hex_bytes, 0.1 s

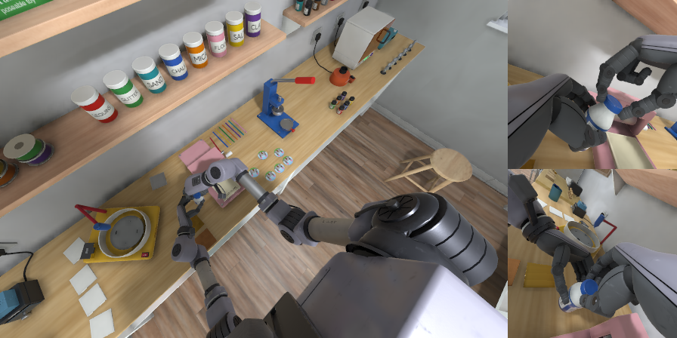R -246 732 184, -19 98 -3, -96 -19 -22, 24, tips 17 27 124, 22 67 125, 5 66 125, -12 41 57, -27 38 53. L -259 777 179, 45 42 79, 82 15 -55, 36, tips 16 -20 125, 23 -71 125, 5 -70 125, -13 -67 121, -35 -80 110. Base. Camera 1691, 0 92 39, 100 0 0

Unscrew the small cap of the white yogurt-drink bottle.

8087FA80081280178FE738008008008008008008008008008008008008008008008048018067D3812821C7A800800800800800800800800800800800800800800800800800800
